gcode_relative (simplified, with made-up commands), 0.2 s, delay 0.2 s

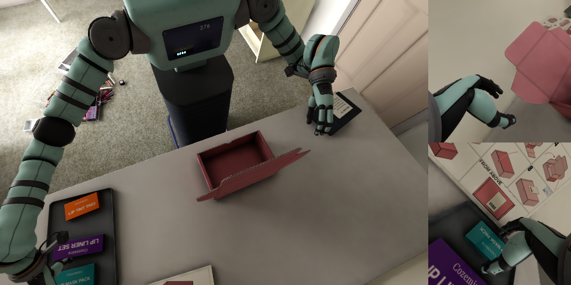R 626 -555 838, -3 0 -100, 99 -15 -3, 66, tips 13 0 104, 18 78 105, 4 78 106. L 515 212 1001, 51 -19 -84, -79 29 -54, 48, tips 13 -9 104, 18 -70 106, 3 -70 105. Base. Camera 656 -141 1473, -38 15 -91, 36 93 0

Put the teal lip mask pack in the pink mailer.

T1 G91 G1 X0.0 Y0.0 Z0.0 A0.0 B0.0 C0.0 S66.1
T2 G91 G1 X0.0 Y0.0 Z0.0 A0.0 B0.0 C0.0 S48.0
